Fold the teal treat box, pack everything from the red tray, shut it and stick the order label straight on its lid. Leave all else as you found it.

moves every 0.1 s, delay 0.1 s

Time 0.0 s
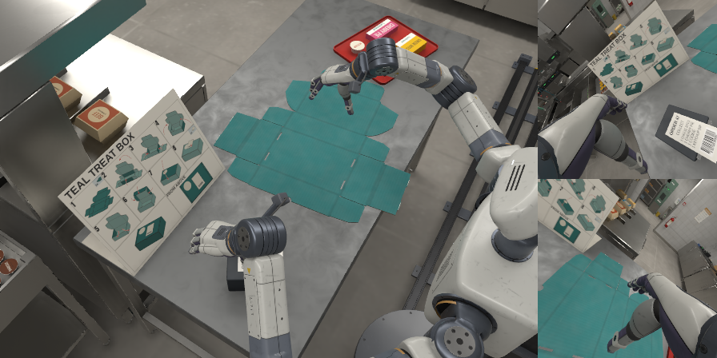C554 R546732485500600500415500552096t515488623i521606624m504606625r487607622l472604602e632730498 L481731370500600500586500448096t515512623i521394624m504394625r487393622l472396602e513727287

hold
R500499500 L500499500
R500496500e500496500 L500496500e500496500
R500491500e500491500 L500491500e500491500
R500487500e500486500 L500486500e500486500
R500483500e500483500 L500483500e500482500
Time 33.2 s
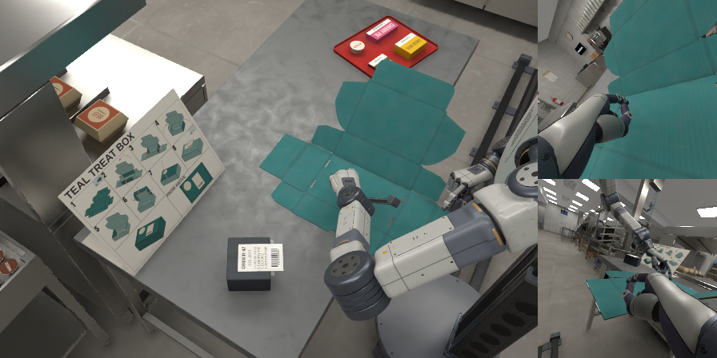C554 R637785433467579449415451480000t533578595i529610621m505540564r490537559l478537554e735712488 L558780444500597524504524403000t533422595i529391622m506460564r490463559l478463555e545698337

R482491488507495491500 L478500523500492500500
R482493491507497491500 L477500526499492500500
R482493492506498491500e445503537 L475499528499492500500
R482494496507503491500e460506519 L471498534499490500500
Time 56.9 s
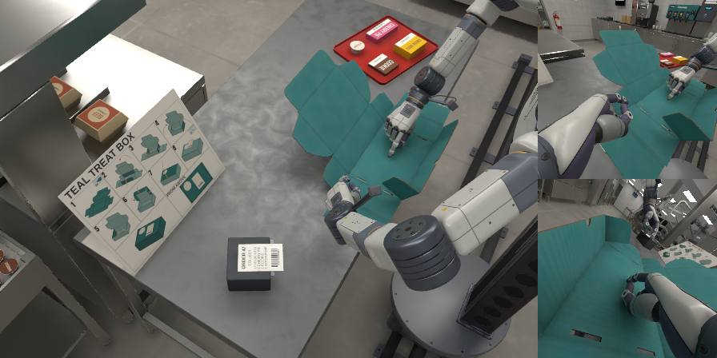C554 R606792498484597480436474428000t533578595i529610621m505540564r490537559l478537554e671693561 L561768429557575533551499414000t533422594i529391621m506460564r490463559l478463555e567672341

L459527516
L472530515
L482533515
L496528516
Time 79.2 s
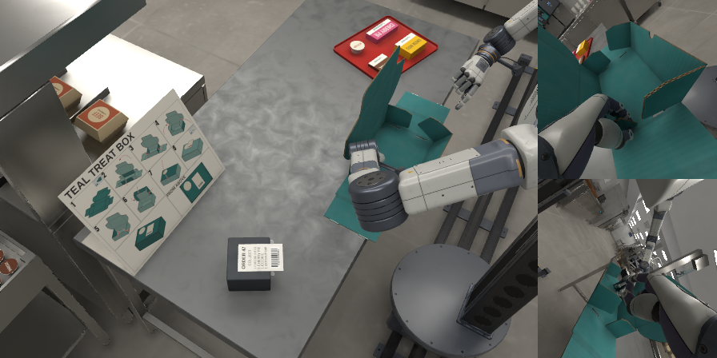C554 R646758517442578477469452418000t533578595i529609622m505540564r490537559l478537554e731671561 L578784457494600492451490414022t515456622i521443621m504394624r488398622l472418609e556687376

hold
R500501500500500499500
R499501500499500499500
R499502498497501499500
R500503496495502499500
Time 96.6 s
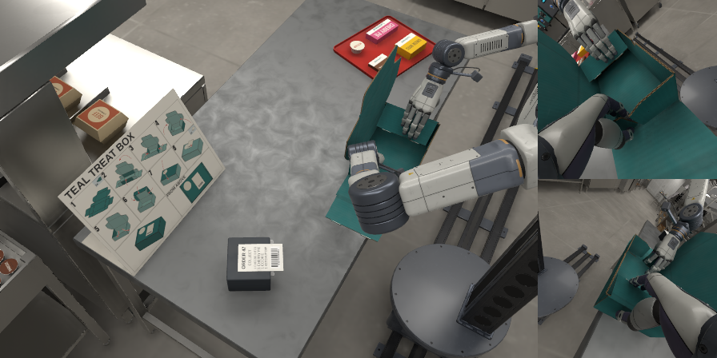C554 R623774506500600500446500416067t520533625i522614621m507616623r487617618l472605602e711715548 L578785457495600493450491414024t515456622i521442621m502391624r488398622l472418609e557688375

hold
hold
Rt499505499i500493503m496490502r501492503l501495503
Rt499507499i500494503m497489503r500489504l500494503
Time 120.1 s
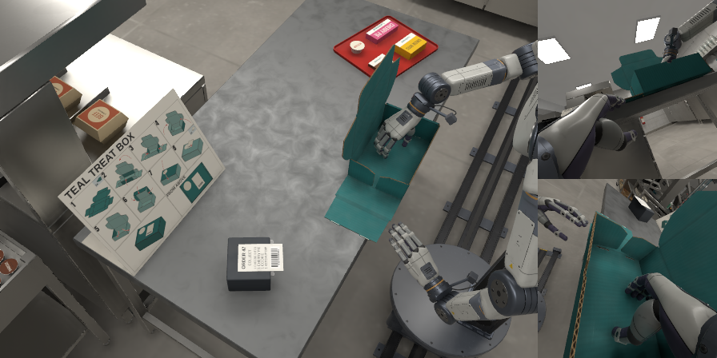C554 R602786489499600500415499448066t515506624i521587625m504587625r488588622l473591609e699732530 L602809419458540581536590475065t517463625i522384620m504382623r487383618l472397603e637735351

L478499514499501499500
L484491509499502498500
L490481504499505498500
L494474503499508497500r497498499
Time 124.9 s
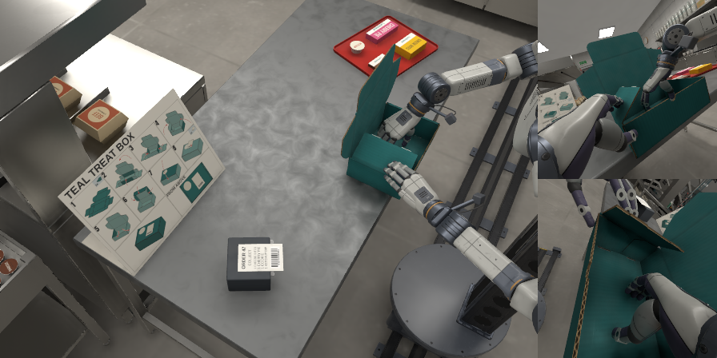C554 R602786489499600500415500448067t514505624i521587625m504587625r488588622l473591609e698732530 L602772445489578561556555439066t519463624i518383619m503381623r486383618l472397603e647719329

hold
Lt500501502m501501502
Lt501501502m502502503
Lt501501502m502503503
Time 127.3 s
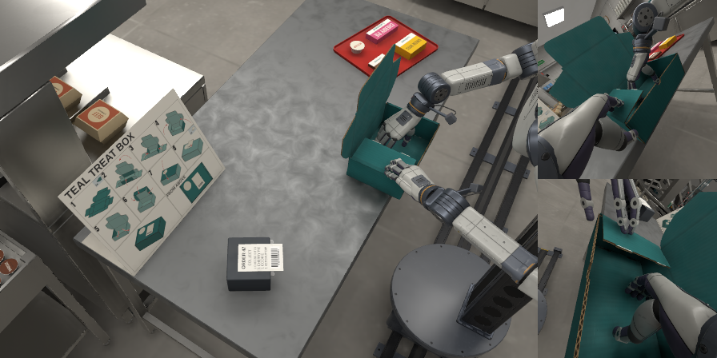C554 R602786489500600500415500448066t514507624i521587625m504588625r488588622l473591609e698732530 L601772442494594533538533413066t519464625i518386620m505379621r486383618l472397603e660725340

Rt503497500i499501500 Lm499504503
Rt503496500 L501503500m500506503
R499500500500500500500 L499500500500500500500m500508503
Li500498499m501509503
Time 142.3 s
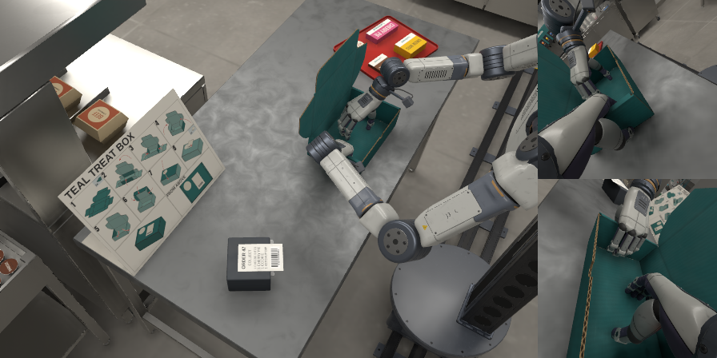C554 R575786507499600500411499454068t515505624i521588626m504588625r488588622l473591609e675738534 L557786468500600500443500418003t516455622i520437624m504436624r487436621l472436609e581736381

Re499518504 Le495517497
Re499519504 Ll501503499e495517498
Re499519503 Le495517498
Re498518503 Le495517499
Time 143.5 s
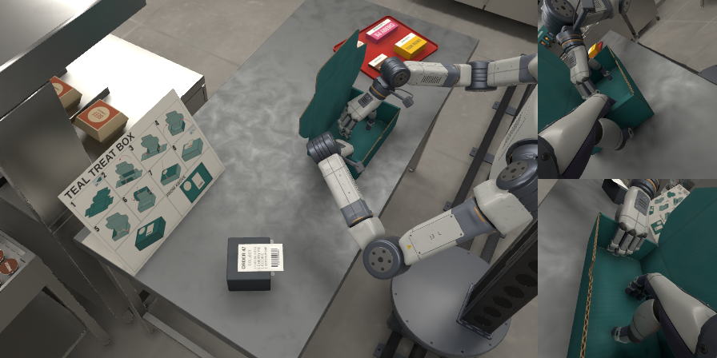C554 R575786507499600500411499454067t515506625i521588625m504589625r488588622l473591609e672757540 L557786468500600500443500418003t516455622i520437624m504436624r487436621l472437609e575755379

Re501506499 Le499503500
Rt499506500
Rm499504501
hold
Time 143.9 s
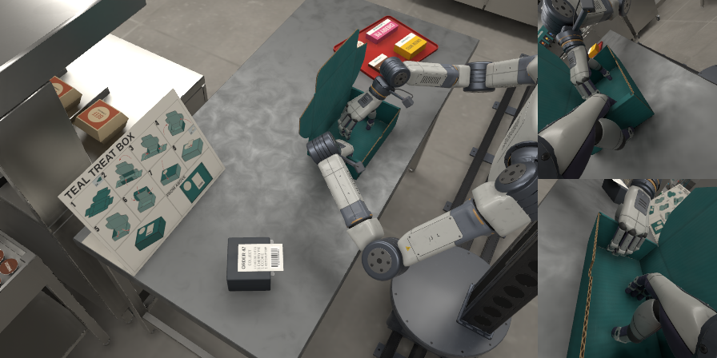C554 R575786507499600500411500454068t515506625i521588625m504589625r488588622l473591609e671758541 L557786468500600500443500418003t516455622i520437624m504436624r487436621l471436609e575756380

hold
Rm499503501 L500501502t503479489i500511497m500506498r500503499l499501500
Lt500496499i500502500m500501500r500501500l500501500
L501501504500499501500t500502500i500498500m500498500r500498500l500498500
Rm500503501 L502500505t500503500i500496500m500496500r500496500l500496500
L502498505t500511500i500491500m500492500r500492500l500491500
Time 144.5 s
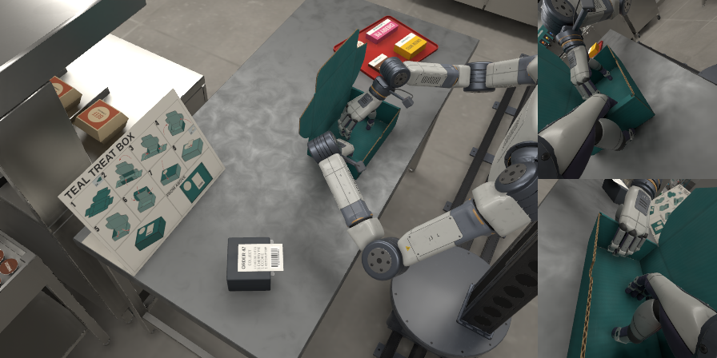C554 R575786507499600500411499454068t515505625i521588625m503588625r488588622l473591609e671758541 L558786469499600500444500417009t516459623i520436624m504435624r487435621l471435609e575756380

L501496504t500518501i500489501m500491501r500492500l500490500
L499490503t500520500i501494501m500496501l501493500
L498483501t500512501i501500501
L498472501t500503500
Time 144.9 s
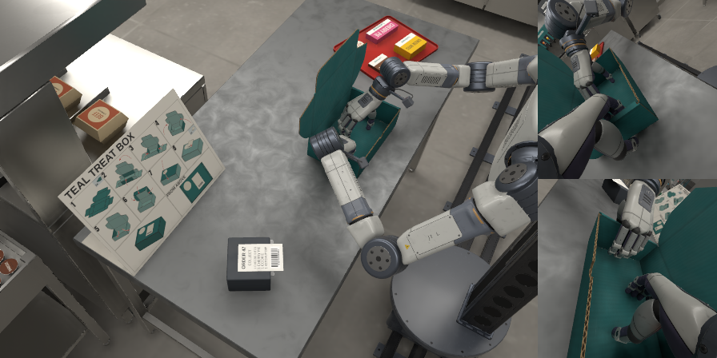C554 R575786507499600500411500454068t515506625i521588625m504589625r488588622l473591609e671758541 L559782470499600500444500417037t515479624i521426625m504427625r487427621l472425609e574756381

Rt500507499 L498463500t500499501
L497459499500498499500r501500501
L496463497501496497500m500499500
Rm500502502 L493476492503492495500
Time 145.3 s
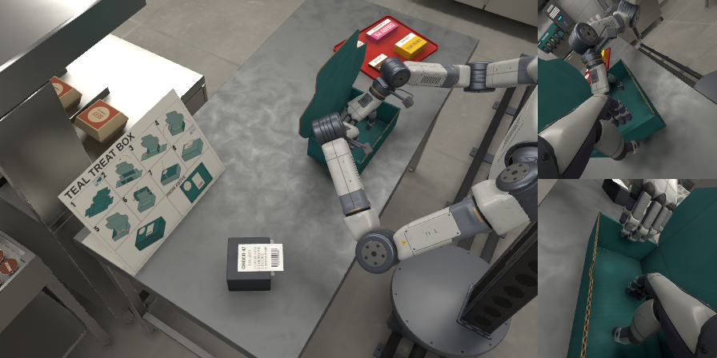C554 R575786507499600500411499454067t515506624i521588625m504589625r488588622l473591609e671758541 L558766469500600500446500416036t515479625i521428625m504428625r487426622l472425609e570751382

Rt500506501 L489488486506486493500i500499500
L484499478510479490500
Rm500502502 L481504472513473487500
Rm500502501 L479506468514470485500
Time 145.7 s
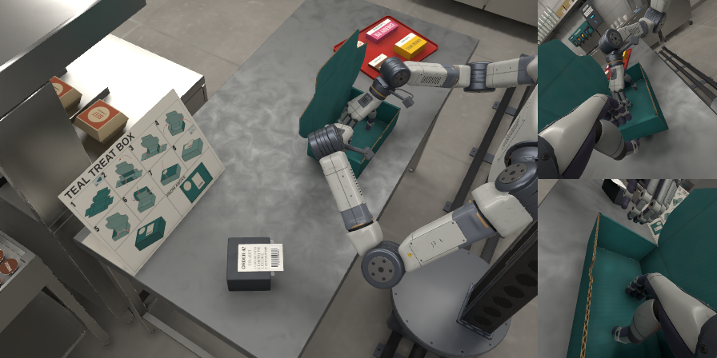C554 R575786507499600500411499454066t515507624i521588625m504588626r488588622l473591609e671759541 L554761462509599513468515407037t515479625i521427625m504427625r488427622l472425609e572752373

L479506467515469484500
Rt500505500 L480506469514470486500e541516461
L483506473512474488500
L487505480508480490500
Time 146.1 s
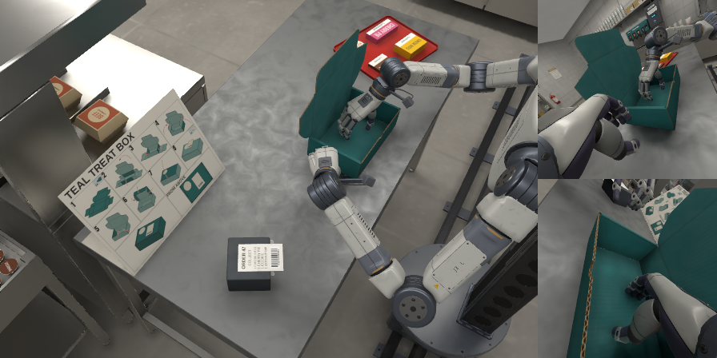C554 R575786507499600500411499454066t515506624i521588625m504588625r488588622l473591609e671759541 L547763450518590540515538408037t515479625i521427625m504427625r488427622l472425609e588759354

L491504488505487493500
L494503495503494497500
Rt500504501
hold
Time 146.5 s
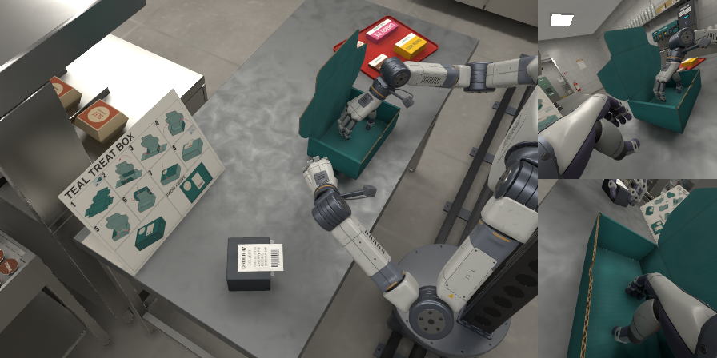C554 R575786507499600500411499454066t515507624i521588625m504588625r488588622l473591609e671759541 L544763445517585550532543416037t515479625i521427625m504427625r488427622l472425609e597762349

L499502501499500500500
hold
L499501501
Rt500503500
hold
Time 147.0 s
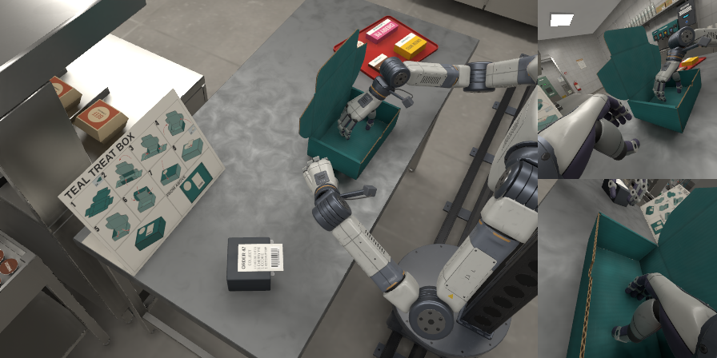C554 R575786507499600500411499454066t515506625i521588625m504588625r488588622l473591609e671758541 L544764445517586549532542415037t515479625i521427625m504427625r488427622l472425609e597762349

hold
L498501502
Rm499502500
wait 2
Rt500503500 Lt504498500i500496500
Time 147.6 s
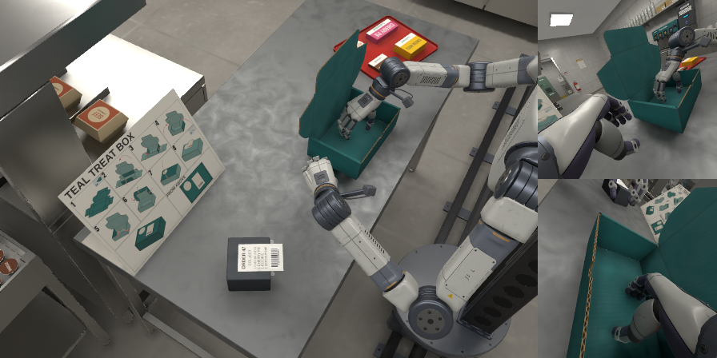C554 R575786507499600500411500454066t515506625i521588625m504588625r488588622l473591609e671758541 L544764445517586549532542415037t515479625i521427625m504427625r488427622l472425609e597762349

Rm500502501 Lt527486498i501481500m500488502r499495501l500499500
Lt547464486i503452489m500465502r498477501l497491499
Rt500502500 Lt546446469i505443477m500435487r497457495l493477495
Lt520438457i504455475m500438477r496446483l490462484
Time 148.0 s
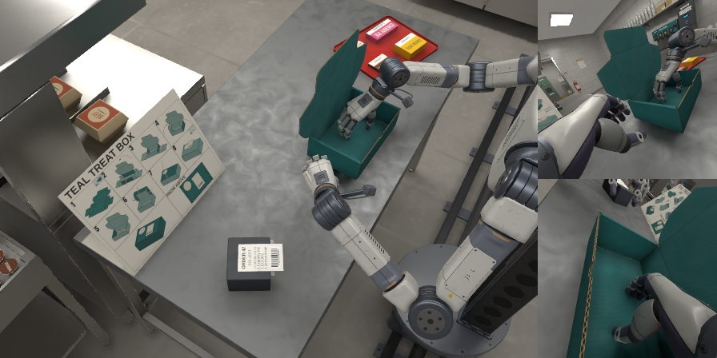C554 R575786507500600500411500453067t515506624i521588625m504588625r488588622l473591609e671758541 L544764445517586549532542415042t544465622i522404625m504412628r487418623l472422609e597762349

Lt494450462i502480486m500461477r497459480l491464479
Lt486472479i501491491m500485487l495478483
Lt492491494i501498497m500497497r500493494
Lt496503506i501506505m500520514r501508506
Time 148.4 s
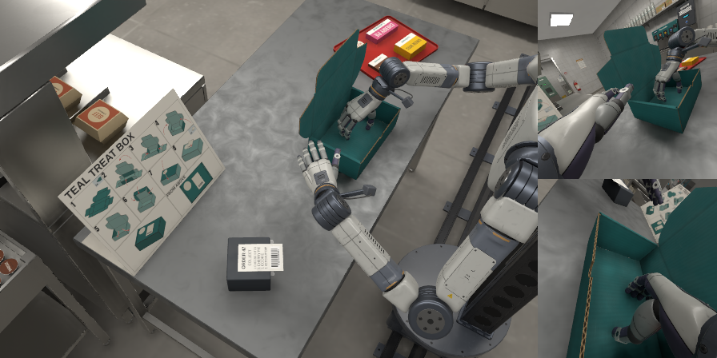C554 R575786507499600500411500454067t515506624i521588625m504588625r488588622l473591609e671758541 L544764445517586549532542415030t562400576i526360601m504350605r483363605l461380589e597762349

Rm500503502 Lt492511514i502518516m501577518r503548518l502523514
Lt484517516i502524518m501605480r506591495l511565509
Lt476518512i502519512m501580444r506585453l517580476
Lm501533449r502548442l512553453
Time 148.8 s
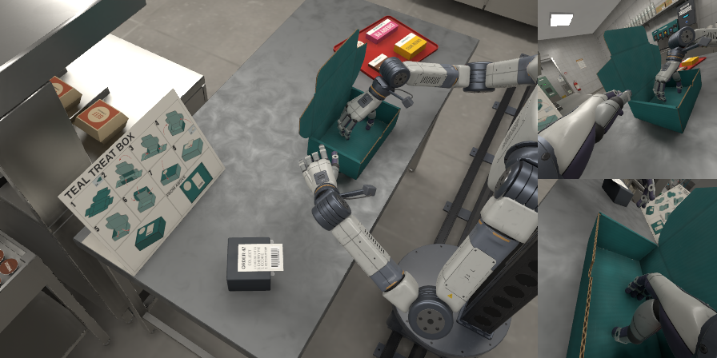C554 R575786507499600500411499454067t515506624i521588625m504588625r488588622l473591609e671758541 L544764445517586549532542415000t550409589i528375614m505428620r488416620l466410605e597762349

Rt501502500 Lt491506501i500508504r501510464l507516459
Lt498503500m500500493l503501486
Lt500502501m500499495r500499494l501499495
L493502503501502498500t500502500m500499496l501499497
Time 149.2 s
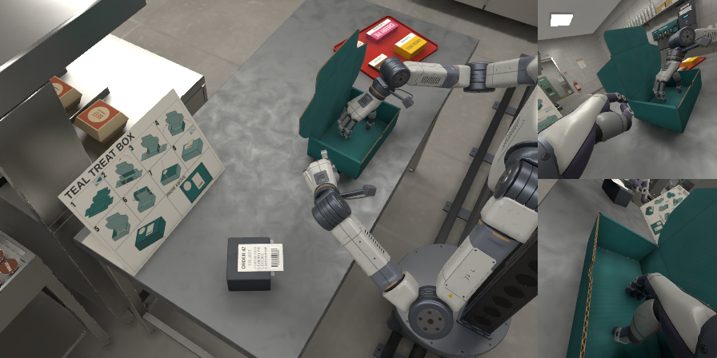C554 R575786507499600500411499454067t515506624i521588625m504588625r488588622l473591609e671759541 L544764445517586549532542415000t533420594i529389621m506461568r490463563l478463557e597762349

L484503506502506495500t500501500r500500498l500500498
L473505509503510491500r500500499l500500499
Rm500503501 L464506513504514488500
L459506516505516487500
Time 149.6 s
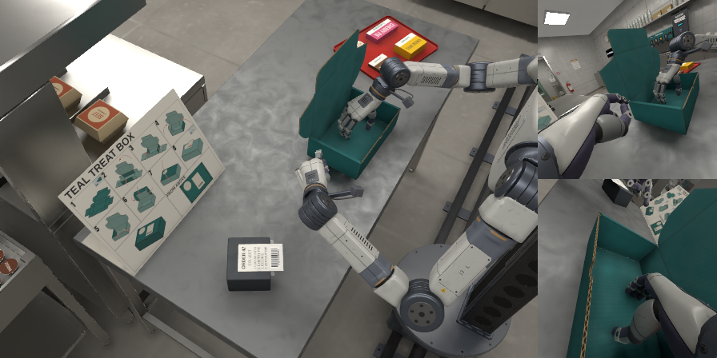C554 R575786507499600500411499454067t515506624i521588625m504588625r488588622l473591609e671759541 L539764447527583550528542414000t533422594i529390621m506460564r490463559l478463555e591761355

Rt500501501 L461505517505515487500
L467505515504513489500
L472505515504512490500
L480503521503509492500
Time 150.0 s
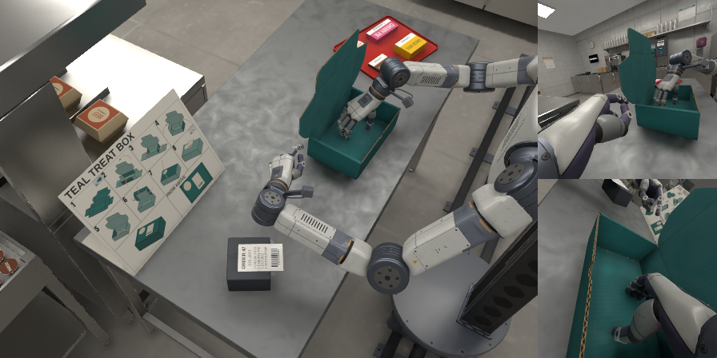C554 R575786507499600500411499454067t515506624i521588625m504588625r488588622l473591609e671758541 L525766453552572547517545412000t533422594i529390621m506460564r490463559l478462554e573754375

L490501528501505495500
Rm500504501 L499500529500502498500
L506499526
L513500515
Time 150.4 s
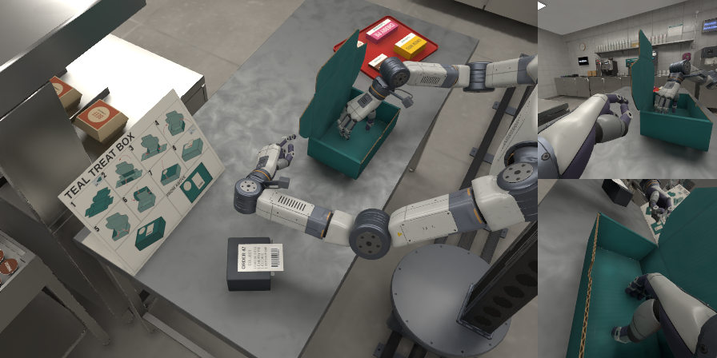C554 R575786507499600500411499454067t515506625i521588625m504588625r488588622l473591609e671758541 L520765463562565544512547413000t533422594i529390621m506460564r490463559l478462554e565745391

Rm499504501 L520502503
L525503493500500500500
Rt500501500 L527503490
L528504494
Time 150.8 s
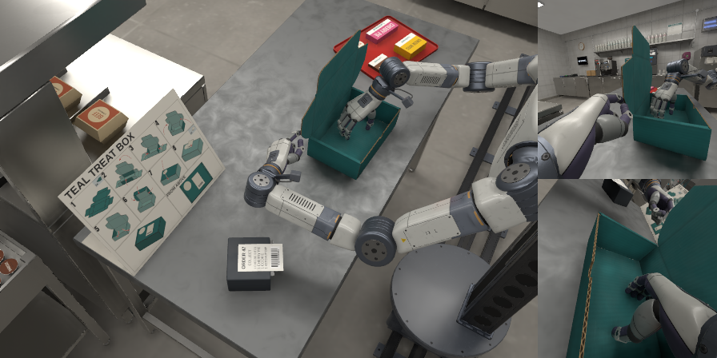C554 R575786507499600500411499454067t515506625i521588625m504588625r488588622l473591609e671758541 L528765465561566544512547413000t533422594i528390621m506460564r490463559l478462554e571753387

Rm500505501 L530504502
L528502513
L524501522i503501500
Rm500506501 L517499529i504500500
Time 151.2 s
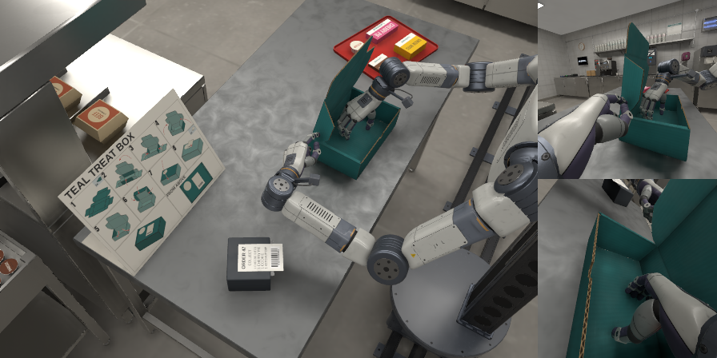C554 R574786507499600500411499454067t515505625i521588625m504587625r488588622l473591609e671758541 L540766465561565545513547413000t533422594i526390621m506460564r490463559l478462554e578760381

L509498532i504500500
L501499530
Rt501501500 L496500525i502497499
L495501515i501496499
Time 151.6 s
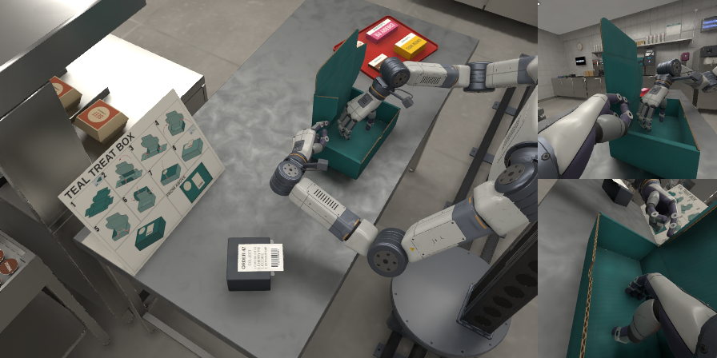C554 R575786507499600500411500454067t515506625i521588625m504588625r488588622l473591609e671758541 L544765477562565544512547413000t533422594i530393622m506460564r490463559l478462554e579761387

L497501506i500495498
L500502495
L502502487i499496498
L503503479i498497499
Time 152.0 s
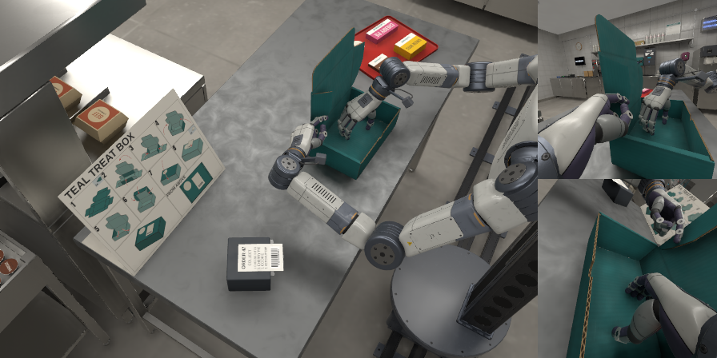C554 R575786507499600500411499454067t515506624i521588625m504588625r488588622l473591609e671758541 L544765479562565544512547413000t533422594i531391621m506460564r490463559l478462554e578760390

L503504474e505503475
L500503474i497499500
L498502476
Rt501500500m499505501 L504499477
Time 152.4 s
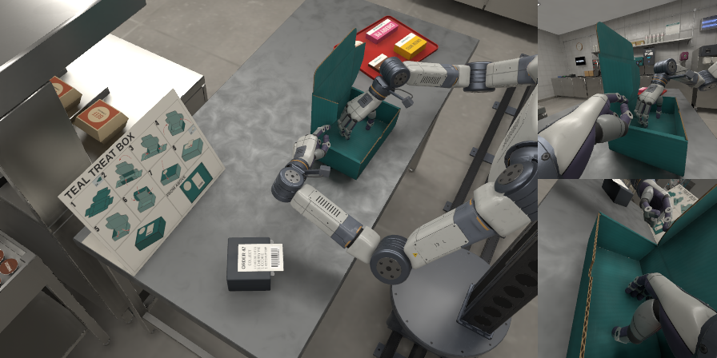C554 R575786507499600500411499454067t515506624i521588625m504588625r488588622l473591609e671758541 L545766469561566544512547413000t533422594i529388620m506460564r490463559l478462554e580762380

L512495477i500501501
L515494480i501502501
L512496485
L505498492
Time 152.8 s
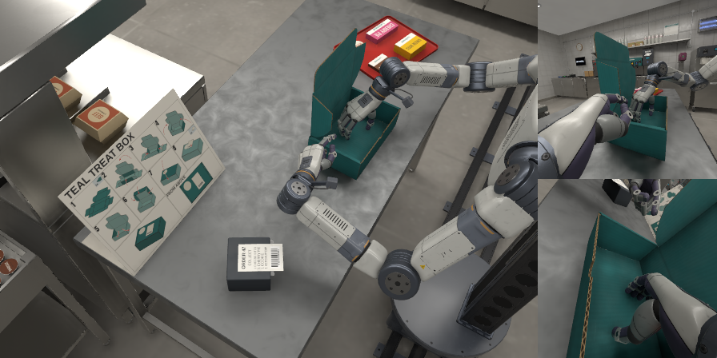C554 R575786507499600500412499453067t515506624i521588625m504588625r488588622l473591609e671758541 L550764459561566544512547413000t533422594i528389621m506460564r490463559l478462554e584763371

Rt501500500 L501500498
hold
hold
R501503501t501500501
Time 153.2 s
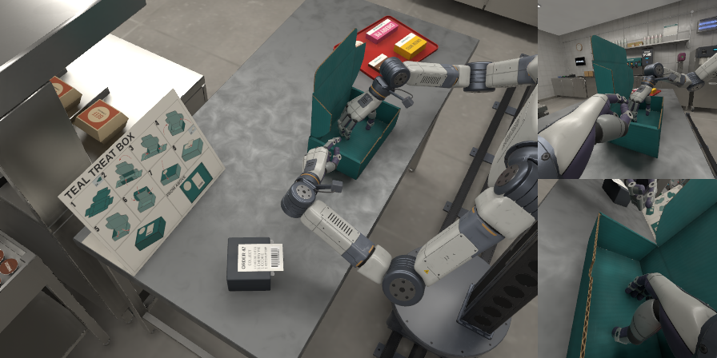C554 R575786507499600500412499453067t515506624i521588625m504588625r488588622l473591609e671758541 L552763457561566544512547413000t533422594i529390622m506460564r490463559l478462554e586764369

R500494501500502500500m500505502 L499501502499500500500
R500478501498509505500 L504499506497498504500
R501463500497515510500t499500500m500498500 L511497510494496509500
R504455500496519513500m500496499 L523494518488493517500
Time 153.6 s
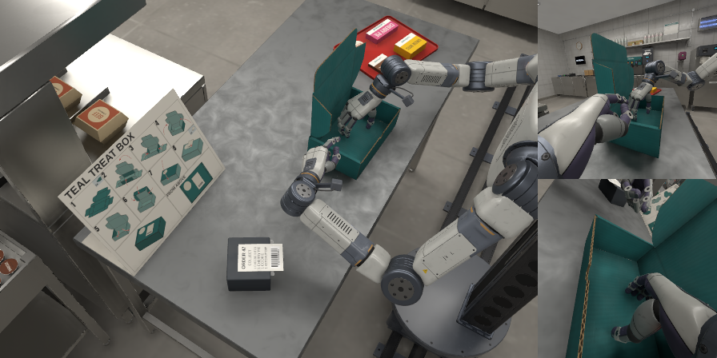C554 R574782507497600499409497458070t516506625i521588625m504593627r488588622l473591609e672758541 L552763458560567543512546412000t533422594i529390622m506460564r490463559l478462554e586764369

R505456501496520513500m500496499 L532493526483491523500
R508465506496517511500 L536493534482490526500
R512477512495511509500 L534495537483490526500e487496521
R520488521494506507500 L525500544486492522500
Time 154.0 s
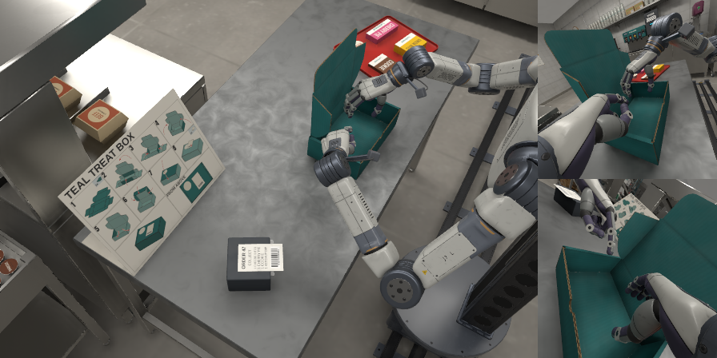C554 R576764508479598496404478484067t515506625i521588625m504589626r488588622l473591609e678760541 L563762468532590531512528405000t533422594i529390622m506460564r490463559l478462554e584761366

R529497529492502505500 L516507550488494518500
R537503538491500504500 L508515546490496513500
R542505544489499505500 L504522538493498510500
R545505545489499506500e572474509 L502532524496499506500
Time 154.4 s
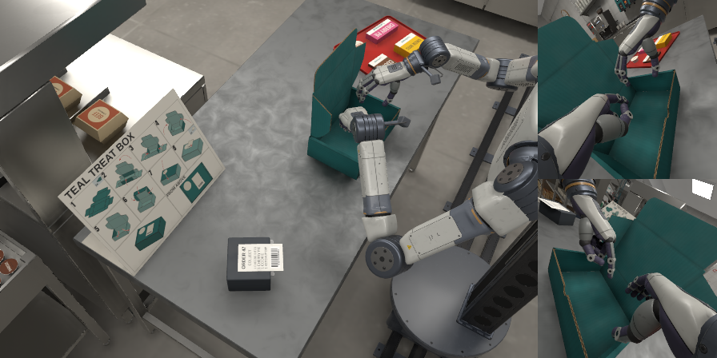C554 R587762519470595487405469492067t515506625i521588625m504589626r488588622l473591609e697758545 L569765487505599514515513402000t533422594i529390622m506460564r490463559l478462554e578761385

R544505543489499505500e565472504 L501540512498500503500
R540504540490499504500e552475499 L501543503
R535504536491499504500e540481495 L500542500
R526504527493499503500 L499533499
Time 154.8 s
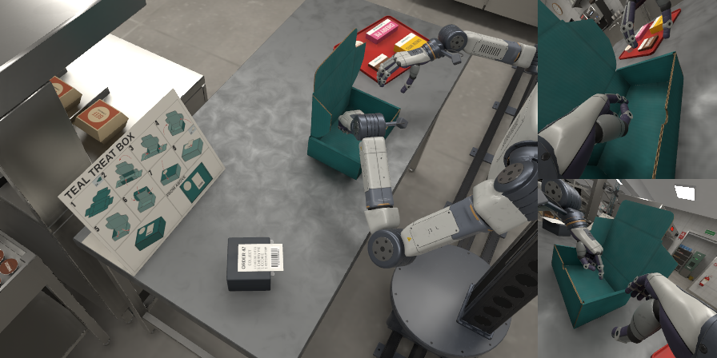C554 R605763537464589472408461496067t515506625i521588625m504588626r488588622l473591609e724747548 L569780494499600510515510402000t533422594i529390622m506460564r490463559l478462554e582764389

R517503517495499502500 L499523500
R508501508 L500517500
R502500502499500500500 L500515500
L500514499
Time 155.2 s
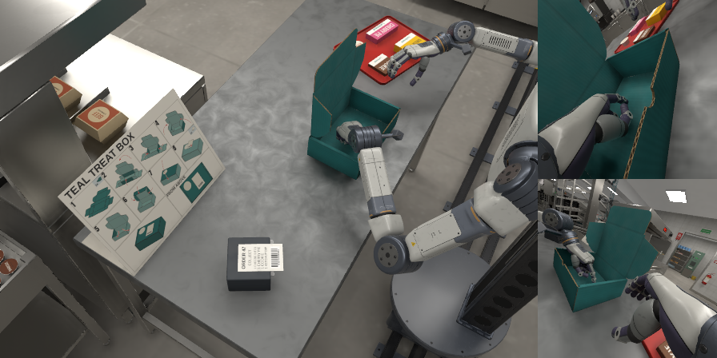C554 R612764546461585465409458498067t515506625i521588625m504588626r488588622l473591609e731745546 L569790494499599511515511402000t533422594i529388621m506460564r490463559l478462554e586767387

R499502501
Li499505502
Li499506502
Li499507503
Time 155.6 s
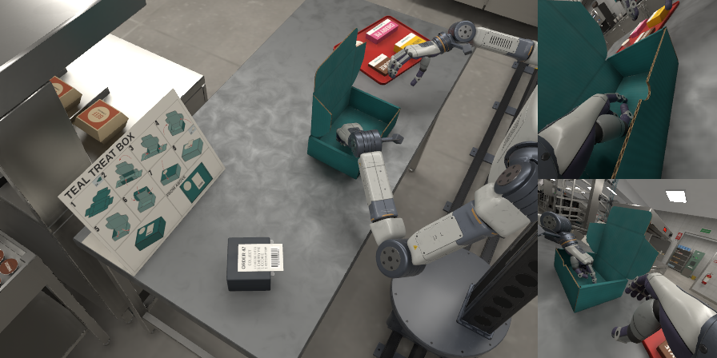C554 R613764545461585465409458499067t515506625i521588625m504588626r488588622l473591609e731745546 L569791494499599514515514402000t533422594i529386620m506460564r490463559l478462554e587767385

hold
Rt505502500i500504500
Rt532520499i501512499m500510500r499504500 Li499509503
Rt552545486i503533490m500532498r498516498l497507497 Li499510503
Rt549566468i505543480m501552486r497533493l494515493
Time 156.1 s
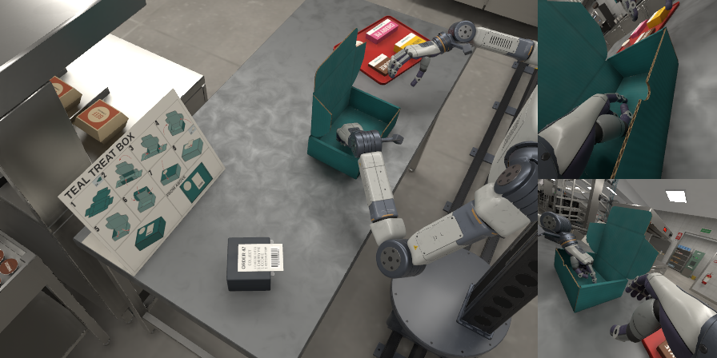C554 R613764545461585465409458499067t525510625i521593625m504591626r488589622l473591609e731745546 L569791494499599515515515402000t533422594i529386620m506460564r490463559l478462554e587767385

Rt516573455i504535479m501546481r496548479l490527482 Li500509503
Rt488557461r496538478l490526480
Rt481531479i501507493m500510491l494516486
Ri501502499m500502498l497508492 Li499510504
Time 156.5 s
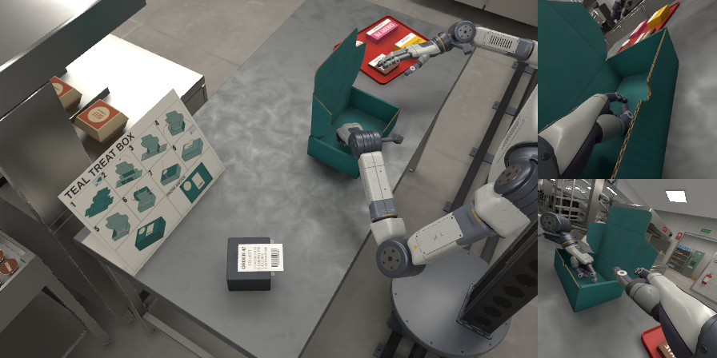C554 R613764545461585465409458499034t569592581i526637604m504646609r483639604l463615594e731745546 L569791494499599515515515402000t533422594i529387619m506460564r490463559l478462554e587767385

Rt496497505i501494506m500481512r501491508l499501499
Rt494488514i502484513m500424516r503445523l502477515 Li499511505
Rt487482517i503482514m501397478r507403498l511434512
Rt479480515i502481512m501422443r507411455l517420477 Li499513505
